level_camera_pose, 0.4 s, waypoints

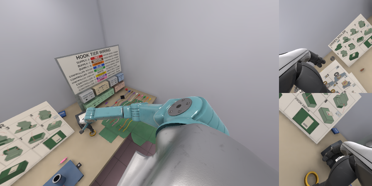R -368 607 392, 0 100 0, -87 0 49, 61, tips 15 9 124, 24 85 125, 6 85 125. L -496 207 -111, 0 100 0, 87 0 -49, 96, tips 15 12 123, 21 -106 124, 4 -106 125. Base. Head -61 36. Camera 691, 0 59 81, 100 0 0
R408652348500600500413500549061t500500500i500500500m500500500 L376552222500600500587500451096t500500500i500500500m500500500 B500500500 E500500

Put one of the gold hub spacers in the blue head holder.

R408666351500600500413500549061
